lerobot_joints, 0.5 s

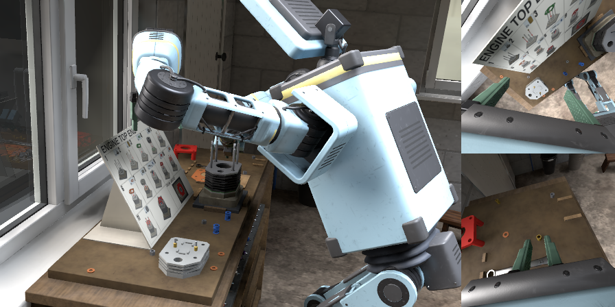R joints 122 23 -125 80 -120 85 132, 629 -300 78, 30 -65 -70, -91 -42 0, 26. L joints 147 64 -94 112 -71 104 20, 439 328 341, -1 0 -100, -51 -86 1, 110. Torso joints 364. Base. Camera -434 1259 665, 54 -79 -29, -81 -58 7
{"right_j1.pos": 122.4, "right_j2.pos": 22.8, "right_j3.pos": -124.6, "right_j4.pos": 79.9, "right_j5.pos": -119.8, "right_j6.pos": 85.1, "right_j7.pos": 132.1, "right_grip.pos": 23, "left_j1.pos": 147.3, "left_j2.pos": 63.6, "left_j3.pos": -94.5, "left_j4.pos": 111.8, "left_j5.pos": -70.8, "left_j6.pos": 103.9, "left_j7.pos": 19.5, "left_grip.pos": 100, "t1.pos": 363.5, "forward.pos": 0.0, "left.pos": 0.0, "turn_left.pos": 0.0}

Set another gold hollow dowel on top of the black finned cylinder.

{"right_j1.pos": 118.9, "right_j2.pos": 23.2, "right_j3.pos": -125.4, "right_j4.pos": 74.0, "right_j5.pos": -121.7, "right_j6.pos": 80.6, "right_j7.pos": 130.1, "right_grip.pos": 23, "left_j1.pos": 147.3, "left_j2.pos": 63.6, "left_j3.pos": -94.4, "left_j4.pos": 111.8, "left_j5.pos": -70.8, "left_j6.pos": 103.9, "left_j7.pos": 19.5, "left_grip.pos": 100, "t1.pos": 363.5, "forward.pos": 0.1, "left.pos": 0.0, "turn_left.pos": 0.0}
